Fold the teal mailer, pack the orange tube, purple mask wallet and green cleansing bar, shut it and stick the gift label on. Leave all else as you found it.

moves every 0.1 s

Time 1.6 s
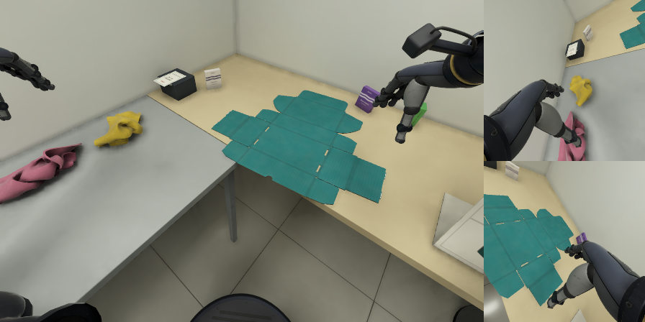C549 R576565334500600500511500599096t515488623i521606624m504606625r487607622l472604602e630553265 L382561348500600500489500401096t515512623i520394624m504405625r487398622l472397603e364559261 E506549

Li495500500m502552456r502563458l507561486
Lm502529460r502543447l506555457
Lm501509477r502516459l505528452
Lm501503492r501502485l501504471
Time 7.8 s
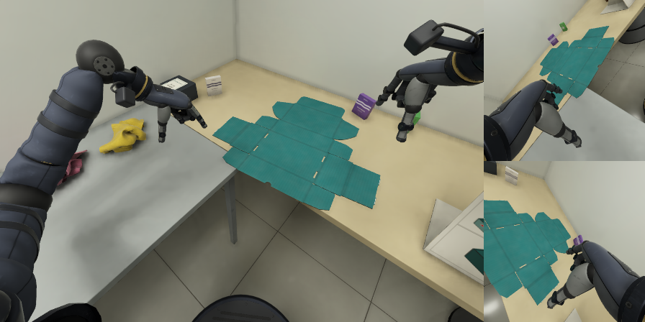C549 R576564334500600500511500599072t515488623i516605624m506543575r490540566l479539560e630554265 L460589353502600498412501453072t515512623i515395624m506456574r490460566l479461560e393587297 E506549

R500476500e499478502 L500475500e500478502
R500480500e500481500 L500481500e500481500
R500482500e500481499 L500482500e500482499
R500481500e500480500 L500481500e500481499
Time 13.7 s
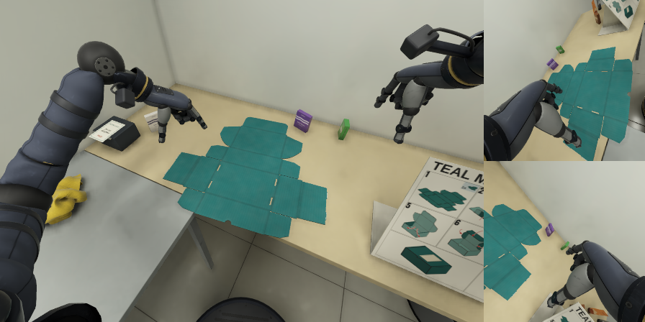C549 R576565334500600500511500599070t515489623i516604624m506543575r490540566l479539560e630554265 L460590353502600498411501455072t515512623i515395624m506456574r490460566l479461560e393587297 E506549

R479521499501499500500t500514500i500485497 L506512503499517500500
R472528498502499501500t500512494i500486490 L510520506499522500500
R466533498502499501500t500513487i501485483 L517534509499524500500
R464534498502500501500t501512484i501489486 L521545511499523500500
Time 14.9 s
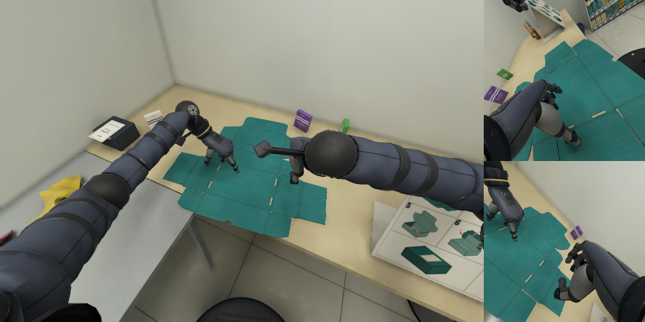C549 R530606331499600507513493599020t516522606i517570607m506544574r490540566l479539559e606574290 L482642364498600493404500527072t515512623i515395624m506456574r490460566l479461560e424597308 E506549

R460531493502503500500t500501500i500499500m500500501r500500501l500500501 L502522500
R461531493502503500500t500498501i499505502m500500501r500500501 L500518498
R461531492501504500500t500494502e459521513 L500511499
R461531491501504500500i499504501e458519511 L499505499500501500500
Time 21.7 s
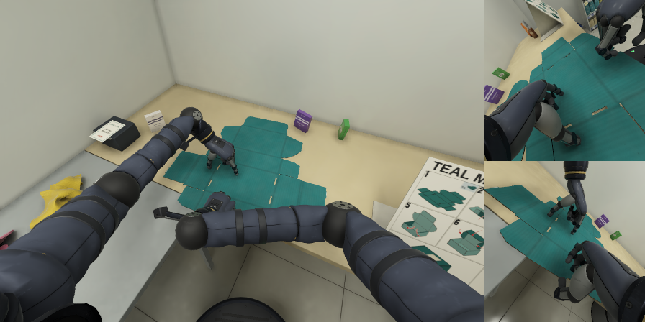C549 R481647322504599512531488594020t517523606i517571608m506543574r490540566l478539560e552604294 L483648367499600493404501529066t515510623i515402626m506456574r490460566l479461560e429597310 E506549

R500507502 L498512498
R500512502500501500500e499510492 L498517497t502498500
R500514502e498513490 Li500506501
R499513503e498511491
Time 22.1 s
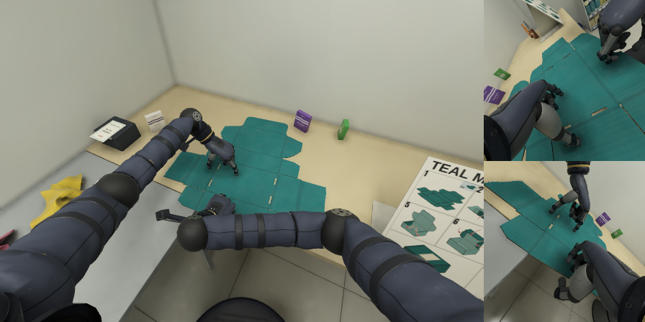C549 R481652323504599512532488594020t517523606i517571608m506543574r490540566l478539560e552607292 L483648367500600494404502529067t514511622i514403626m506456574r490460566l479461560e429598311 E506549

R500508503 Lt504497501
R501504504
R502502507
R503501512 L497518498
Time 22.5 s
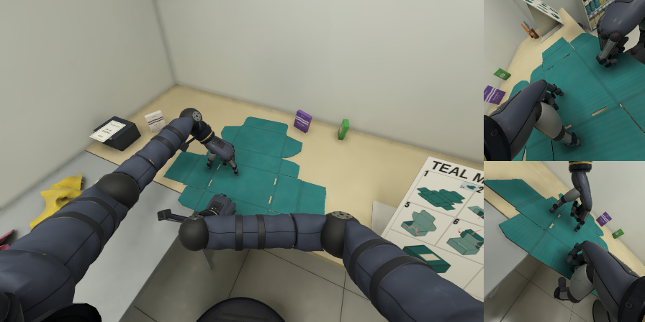C549 R481653324504599512532487594019t517523606i517570607m506543574r490540566l478539560e552609291 L483649367500600494404502529067t514511623i515403626m506456574r490460566l479461560e429598310 E506549

R504501514 Lt505497500
R504501512i500501501 Li501506501
R503501509
R503501508 Li501506502
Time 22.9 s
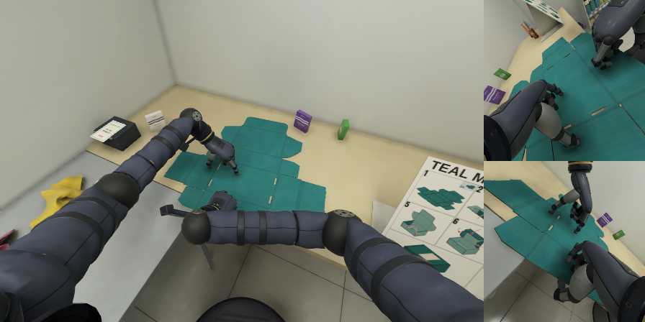C549 R482653326504599512531488594022t517520607i517571608m506543574r490540566l478539560e553608292 L483649368500600495404502529067t514511622i515402625m506456574r490460566l479461560e429598311 E506549

R503497508t500503499
R503491509 Lt506498501i502507502
R504484512t500505498 Li502506501
R505479515t500506497e502486511 Lt506498501i502505501
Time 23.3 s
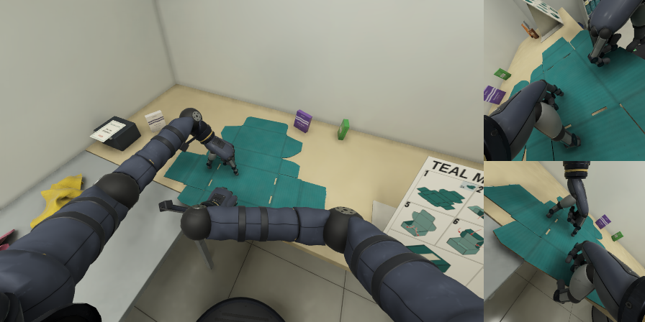C549 R482648328504599511531488594024t517518609i517571608m506543574r490540566l478539560e553607293 L483649368500600495404502529067t514511622i515403626m506456574r490460566l479461560e429598311 E506549

R507477519t500508496e504481515
R506477519t500509496e504483513 Li502504501
R504480513t501510496e501489508 Lt506498500
R503485503e499494504 Lt507498500
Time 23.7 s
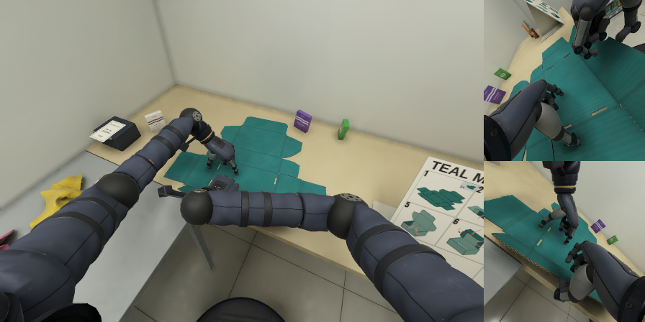C549 R484638331504599512532488594020t517523606i517571608m506543574r490540566l478539560e554600298 L483649368500600495404502529067t515511622i516402626m506456574r490460566l479461560e429598310 E506549

R503489493501501499500t501508497e500498502
R508496486502501499500t500504498e505502499 Lt508498501i501503501
R520509480504500499500t500497502 Lt507498501
R531519477505500498500t500495503 Lt504498501
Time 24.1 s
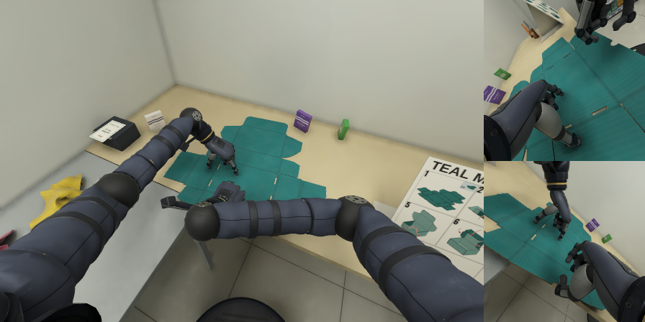C549 R490639324505598517532482593016t517526605i517571608m506543574r490540566l478539560e558601297 L483648368500600495404502529067t516511623i516403626m506456574r490460566l479461560e429598310 E506549

R536524475506500497500t500495502e530505494 Lt503497500
R534524475506500498500e523482510 Li501502500
R528519481505500498500e512469519 Lt503497500i501501500
R521514488503500498500e503473516 Lt505497501
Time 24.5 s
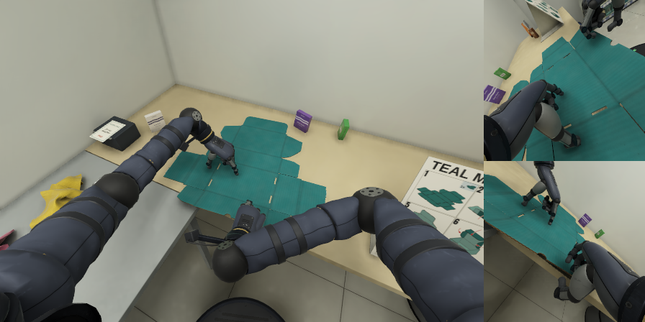C549 R503647314508596526531473591020t517523606i517571608m506543574r490540566l478539560e568597299 L483649368500600495404501528067t515510622i515401626m506456574r490460566l479461560e429598310 E506549

R511508495e499486508
Re499495503 Lt504497501
hold
hold
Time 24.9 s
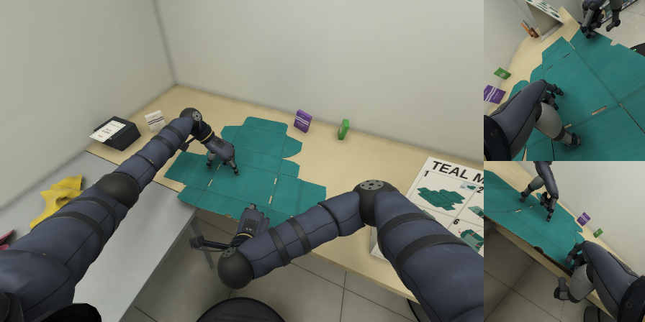C549 R505648313509596526531472591020t517523606i517571608m506543574r490540566l478539560e568593301 L483649368500600495404501528066t515510623i515401625m506456574r490460566l479461560e429598310 E506549

hold
hold
R500501503 Li501503501
hold
R500501503
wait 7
Li501502500
hold
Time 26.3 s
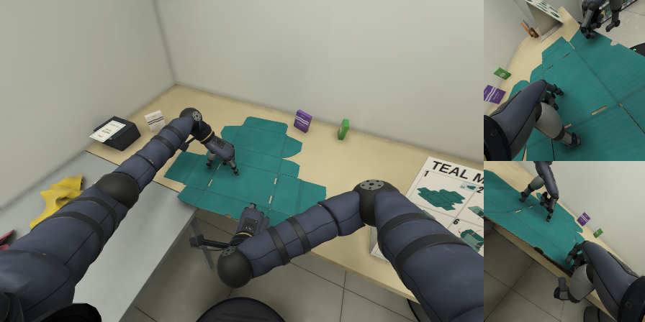C549 R505648313509596526531473591020t517523606i517571608m506543574r490540566l478539560e568593301 L483649368500600495404501528066t515510623i515401626m506456574r490460566l479461560e429598310 E506549

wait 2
Li501504501
hold
Li501505502
Li501506502
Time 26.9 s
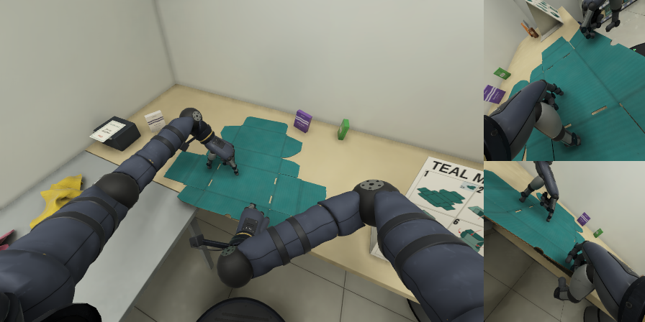C549 R505648313509596526531473591020t517523606i517571608m506543574r490540566l478539560e568593301 L483649368500600495404501528066t515510623i515401625m506456574r490460566l479461560e429598310 E506549

hold
hold
R507503508
R513506513500500500500
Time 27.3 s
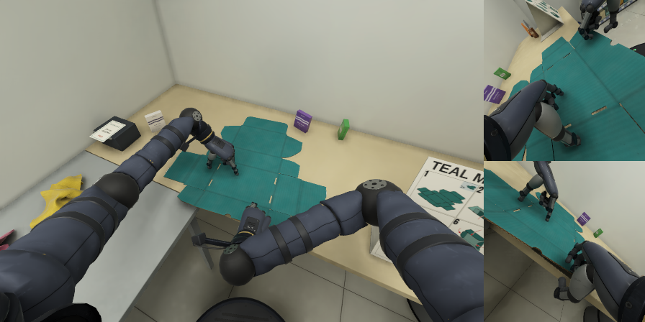C549 R507649315509596526531472591020t517523606i517571608m506543574r490540566l478539560e569592301 L483649368500600495404501528066t515510623i515402626m506456574r490460566l479461560e429598310 E506549

R517507516
R518504517
R513494517 Li502505501
R508484517e510484505
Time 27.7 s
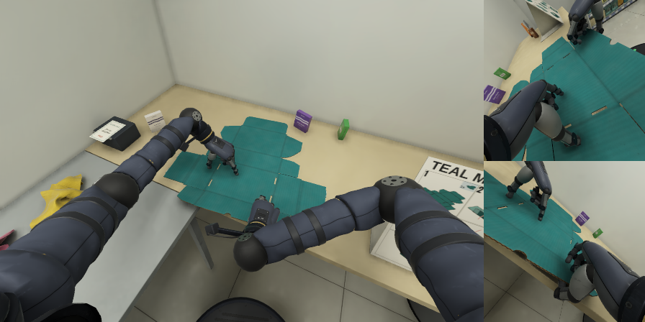C549 R513648321509596526531472591020t517522606i517571608m506543574r490540566l478539560e576589301 L483649368500600495404501528066t515510623i515402626m506456574r490460566l479461560e429598310 E506549

R507477521e510478507 Li502504501
R508473527 Li501504501
R511477534
R512485539t499502499
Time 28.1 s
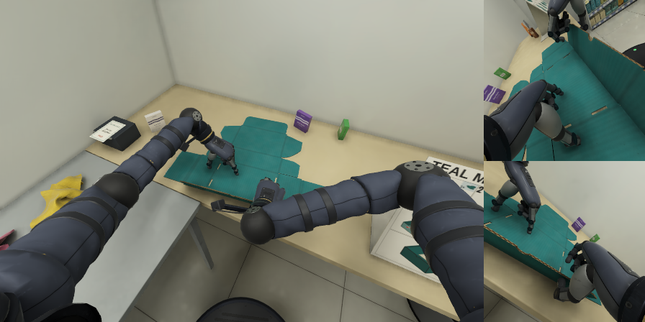C549 R517638332509596526531472591021t517521607i517571608m506543574r490540566l478539560e582580303 L483649368500600495404501528066t515510623i515401626m506456574r490460566l479461560e429598310 E506549

R513496542e513485500
R513506541e509489500
R511511533t500503499
R508513524 Li502505501
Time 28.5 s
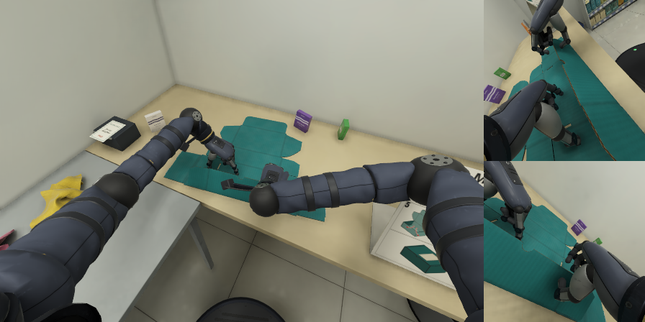C549 R521639345509596526531472591021t516521606i517571608m506543574r490540566l478539560e586576303 L483648368500600495404501528066t515510623i515401625m506456574r490460566l479461560e429598310 E506549

R505509514t500503499
R502505506t500503499 Li503505501
R499499498
R496495490t501503500
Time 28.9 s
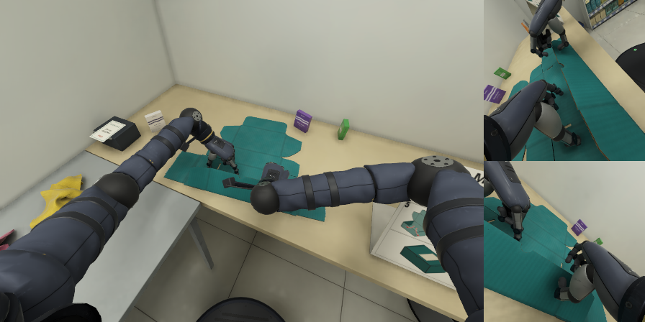C549 R522639345509596526531472591020t516523606i517571608m506543574r490540566l478539560e586576303 L483649368500600495404501528067t516510623i515401625m506456574r490460566l479461560e429598310 E506549

R494493479500496500500 Li503506502
R492495470500491500500e504497499 Li502507502
R493503466500489499500e504501498
R494511467499489499500e503505497
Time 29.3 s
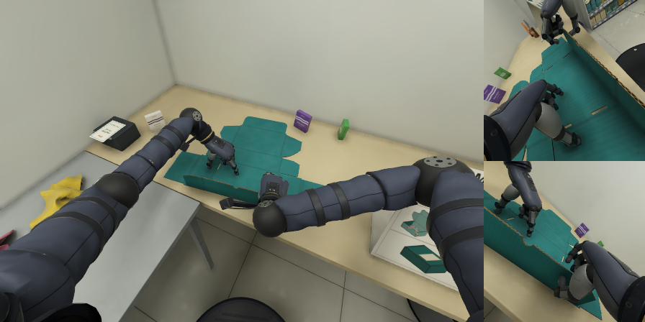C549 R518638332506596528519472594018t517525606i517571608m506543574r490540566l478539560e588576302 L483648368500600495404501528066t516510623i515401626m506456574r490460566l479461560e429598310 E506549

R495514474499491500500t500499501e503507497 Li502507502
R496511482499493501500e502506497
R498507491t500498500
hold
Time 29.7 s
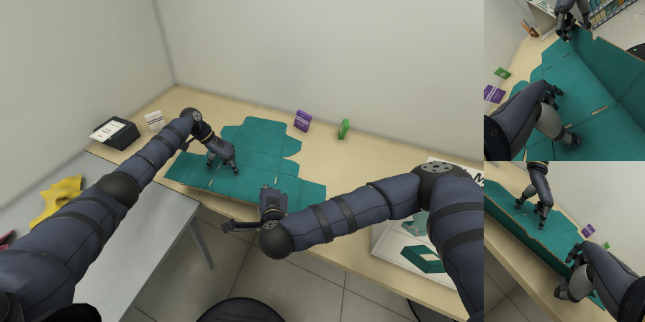C549 R517641324503596528512472595019t517523606i517571608m506543574r490540566l478539560e589578301 L483648368500600495404501528066t516510623i515402626m506456574r490460566l479461560e429598310 E506549

Li502506501
Li502505501
hold
Li502504501
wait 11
Li503505501
hold
hold
hold
Li502506502
hold
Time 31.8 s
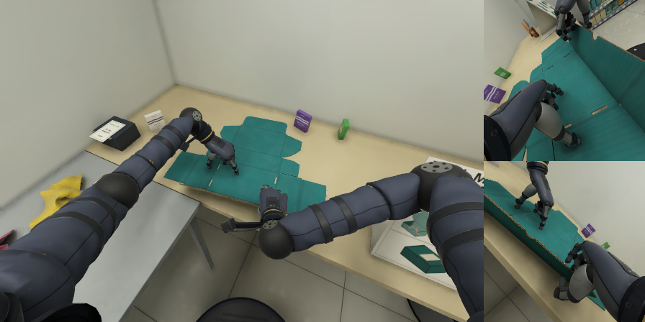C549 R517641324503596527512472595020t517523606i517571608m506543574r490540566l478539560e589579301 L483648368500600495404501528066t516510623i516401626m506456574r490460566l479461560e429598310 E506549

R502501501500498499500 Li502507502
R506502499500494499500
R512504497500489500500 Li502506501
R517505495500485501500
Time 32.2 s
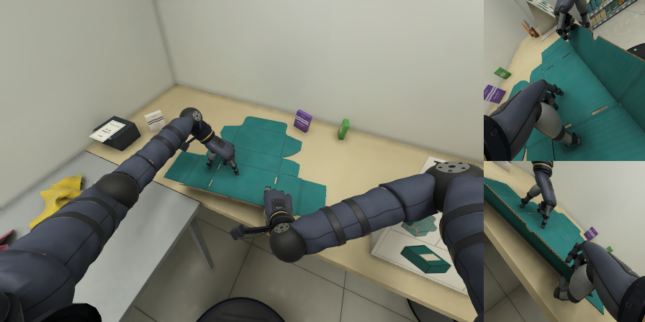C549 R520642323501596528503472596020t517523606i517571608m506543574r490540566l478539560e594576299 L483648368500600495404501528066t516510623i516401626m506456574r490460566l479461560e429598310 E506549

R520505493499482500500e536481483
R521504492499481500500e538479479
R519502496499484500500e536488474
R515499503500489500500e531496474
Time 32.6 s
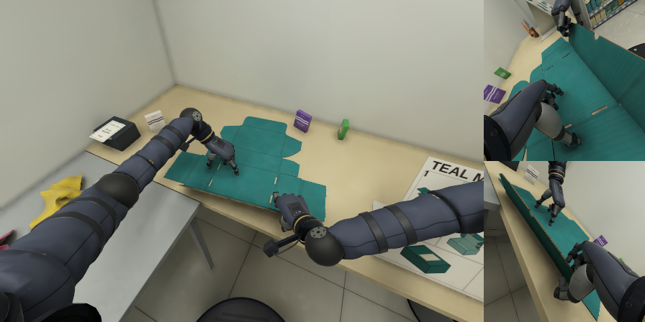C549 R529643320494596527477473593020t517523606i517571608m506544574r490540566l478539560e609570290 L483648368500600495404501528066t516510623i515401625m506456574r490460566l479461560e429598310 E506549

R512495515500494500500e523497479 Li502507502
R510490527500500500500
R509489535499504500500
R506491538499507500500t499500500
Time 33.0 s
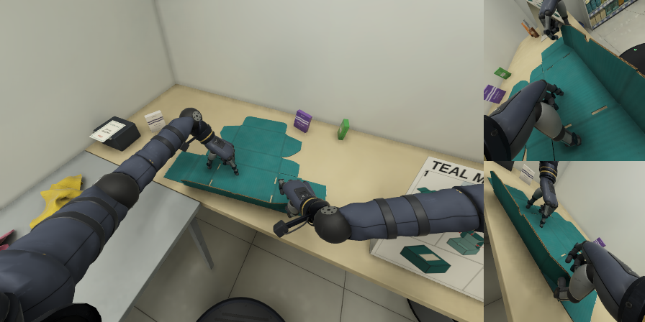C549 R533639329494596527476472593020t517522606i517571608m506544574r490540566l478539560e615567285 L483648368500600495404501528066t516510623i515401626m506456574r490460566l479461560e429598310 E506549

R498494538500510500500e486494516
R488495537500512500500e475499524
R477497531500511500500t499501500e467504527
R469499522500509500500e464507526 Li502506501
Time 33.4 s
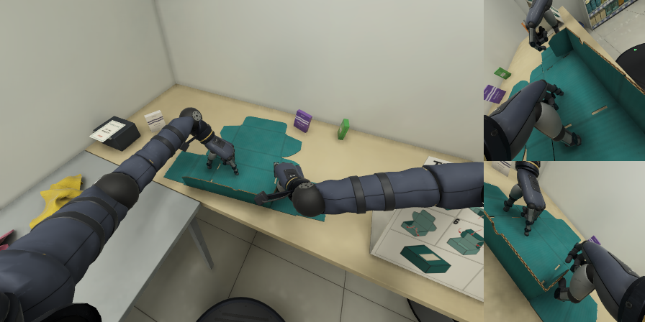C549 R527637344498596528492472596020t516522607i517571608m506544574r490540566l478539560e606566294 L483648368500600495404501528066t516510623i515402626m506456574r490460566l479461560e429598310 E506549

R467500512500507500500e465509522
R470502503t501501500e471509516
R484501497e486505507
R504497493e506498497
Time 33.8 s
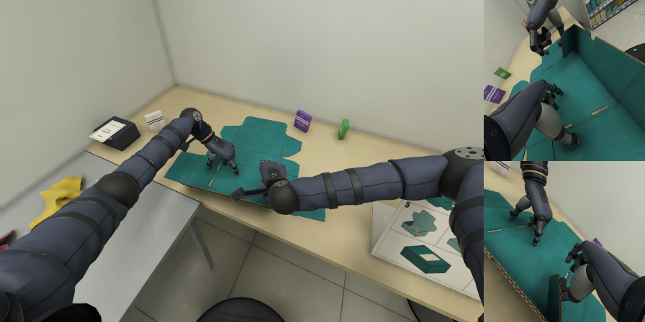C549 R518637345500596528497472596020t515523607i517571608m506544574r490540566l478539560e595569301 L483648368500600495404501528067t516510623i515401625m506456574r490460566l479461560e429598310 E506549

R524493488t502501500e525492487
R537490483499501500500e536488479 Li502507502
R543492478496503500500e539487474
R543498474493505500500t500499500e537488472 Li502508502
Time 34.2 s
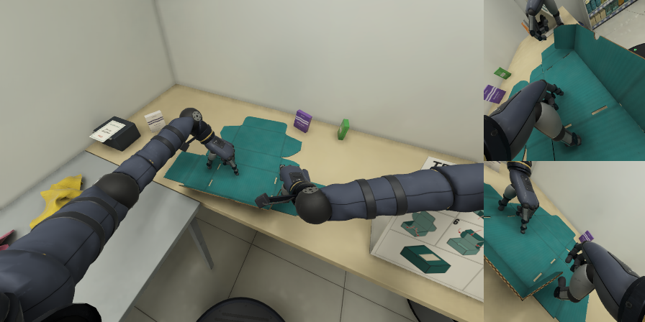C549 R534632335500597524500476597019t517523607i517571608m506544574r490540566l478539560e607564293 L483648368500600495404501528066t516510623i515401626m506456574r490460566l479461560e429598310 E506549

R542504473491507500500t499493500i499506499e534492470
R542511474491509500500e529496470
R541519477493510500500e524502471 Li502507501
R538527482495511500500
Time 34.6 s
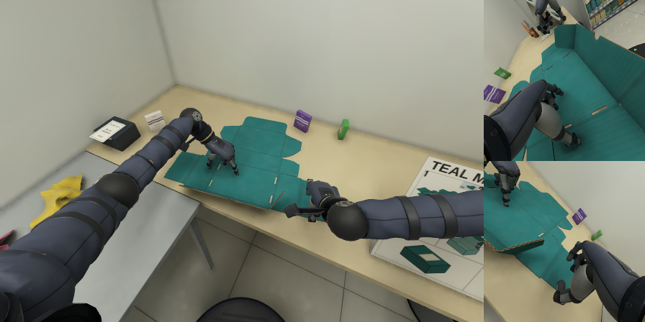C549 R552638323502599514513486598028t516517607i516577607m506544574r490540566l478539560e620563280 L483649368500600495404501528067t516510623i515401625m506456574r490460566l479461560e429598310 E506549

R532528488496511500500
R524523493497509500500 Li502507502
R514515497498506500500
R506507500
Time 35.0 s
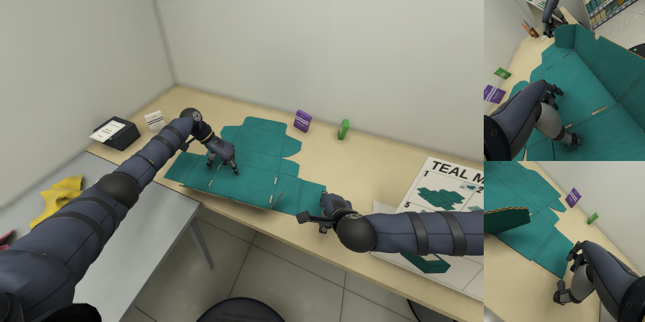C549 R561646319503599510524489596029t516517607i516577607m506544574r490540566l478539560e625567272 L483649368500600495404501528066t516510623i515401626m506456574r490460566l479461560e429598310 E506549

hold
hold
hold
hold
hold
hold
Li502506501
hold
hold
hold
hold
Li502507502
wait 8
Li502506501
hold
hold
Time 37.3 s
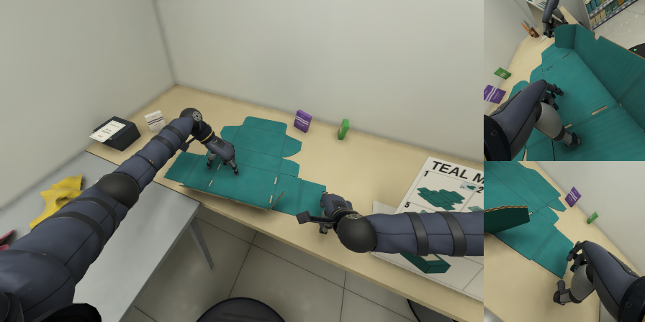C549 R561646319503599510524489596029t516517607i516577607m506544574r490540566l478539560e625567272 L483649368500600495404501528067t516510623i515401625m506456574r490460566l479461560e429598310 E506549

hold
Li502507502
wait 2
R500506503
R500512505
R500515505e495504506
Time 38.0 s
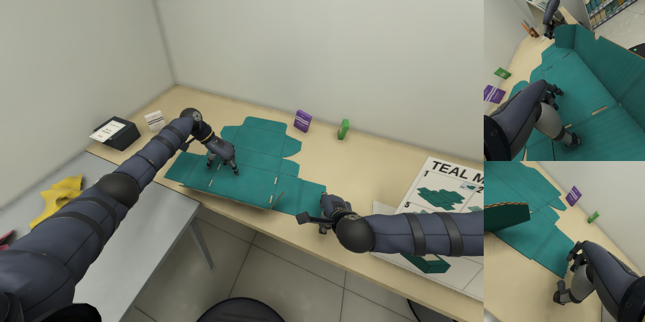C549 R561648320503599510524489596029t516517607i516577607m506544574r490540566l478539560e624568273 L483649368500600495404501528066t516510623i515401626m506456574r490460566l479461560e429598310 E506549

R500515505
R500511505
hold
R501501505 Li502506501
